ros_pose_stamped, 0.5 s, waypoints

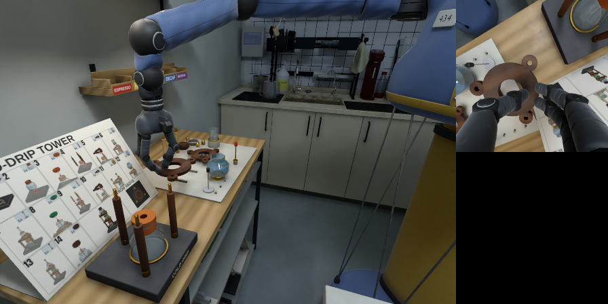R 922 -199 145, -1 -1 -100, 89 46 -1, 9, tips 0 -17 176, 15 15 178, -15 15 178. Base. Camera 873 518 492, -21 -89 -40, -97 23 1
pose: {position: {x: 0.9219, y: -0.1994, z: 0.1449}, orientation: {x: -0.522, y: -0.853, z: 0.005, w: 0.002}}
gripper: {position: 0.0091}
thumb: {thumb_x: 0.0000, thumb_y: -0.0170, thumb_z: 0.1765}
index: {index_x: 0.0152, index_y: 0.0146, index_z: 0.1781}
middle: {middle_x: -0.0152, middle_y: 0.0147, middle_z: 0.1784}
base: {forward: 0.0000, left: 0.0000, turn_left: 0.000}

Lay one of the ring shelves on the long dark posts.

pose: {position: {x: 0.9669, y: -0.0331, z: 0.2331}, orientation: {x: -0.511, y: -0.859, z: 0.007, w: -0.001}}
gripper: {position: 0.0000}
thumb: {thumb_x: 0.0000, thumb_y: 0.0099, thumb_z: 0.1625}
index: {index_x: 0.0152, index_y: -0.0063, index_z: 0.1682}
middle: {middle_x: -0.0152, middle_y: -0.0072, middle_z: 0.1685}
